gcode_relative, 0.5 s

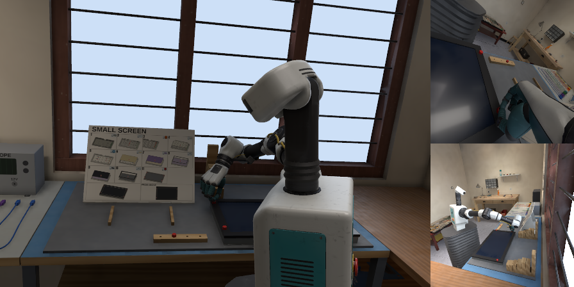R 401 -568 873, 1 4 -100, 25 97 4, 0, tips 18 40 107, 19 52 109, 6 43 74, -10 40 66, -22 39 60. Base. Camera -15 669 1433, 32 -91 -25, -93 -35 8

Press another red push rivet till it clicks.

G91 G1 X-0.5 Y1.2 Z-13.1 A0.0 B0.0 C0.0 S0.3
M100 (thumb) 1.8 10.1 -7.7
M100 (index) 2.8 -11.5 -8.3
M100 (middle) 0.2 -0.3 -4.4
M100 (ring) 0.1 0.0 -4.5
M100 (little) 0.8 0.0 -2.5
